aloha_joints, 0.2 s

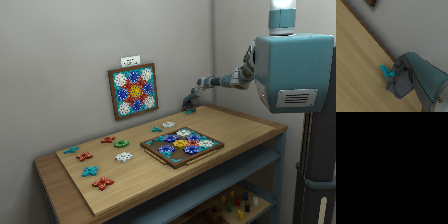R joints 6 61 14 39 75 -45 -29, 383 -759 23, 1 1 -100, 87 -50 0, 3, tips 18 33 106, 18 60 108, 7 43 69, -10 41 61, -21 40 55. Torso joints 828. Base. Camera 292 830 580, 14 -93 -33, -99 -12 -8
[0.098, 1.067, 0.246, 0.677, 1.300, -0.791, -0.508, 0.03, 0.018, 0.033, 0.106, 0.018, 0.060, 0.108, 0.007, 0.043, 0.069, -0.010, 0.041, 0.061, -0.021, 0.040, 0.055, 0.828, 0.000, 0.000, 0.000]

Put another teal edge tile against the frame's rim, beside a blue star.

[0.026, 1.094, 0.278, 0.757, 1.298, -0.811, -0.437, 0.00, 0.018, 0.036, 0.105, 0.019, 0.056, 0.107, 0.007, 0.043, 0.066, -0.010, 0.041, 0.058, -0.021, 0.040, 0.054, 0.828, 0.000, 0.000, 0.000]
